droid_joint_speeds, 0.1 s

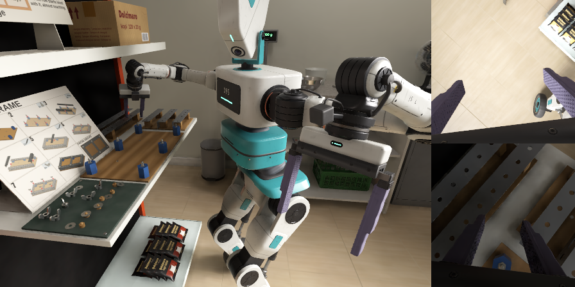R joints 95 66 -83 108 -110 113 -56, 453 -446 78, 11 -45 -89, -99 -4 -10, 58. L joints 88 129 -61 124 102 -98 19, 208 544 120, 25 9 -96, 36 -93 0, 128. Torso joints 316. Base. Camera 500 806 435, -33 -86 -40, -93 36 -1

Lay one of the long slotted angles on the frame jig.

[-0.05, -0.03, 0.11, -0.63, 0.25, -0.12, 0.08, 0.55, 0.00, 0.01, 0.00, 0.00, 0.00, 0.00, 0.00, 0.00, 0.000, 0.000, 0.000, 0.00]
